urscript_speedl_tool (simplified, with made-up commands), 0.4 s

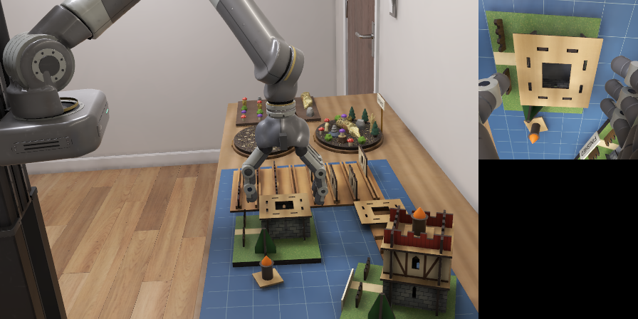R 59 509 1068, 0 100 0, 100 0 -3, 120, tips 0 -73 175, 30 71 178, 0 70 178, -30 71 178. Base. Camera 624, -3 37 93, 100 8 0

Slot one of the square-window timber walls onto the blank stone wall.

speedl(in_tool([0.048, 0.036, -0.042, -0.01, 0.00, 0.00]), a=5)
rq_move(106)
set_thumb([0.000, 0.013, 0.000])
set_index([0.000, -0.036, 0.000])
set_middle([0.000, -0.036, 0.000])
set_ring([0.000, -0.036, 0.000])
set_base([0.000, 0.000, 0.000])
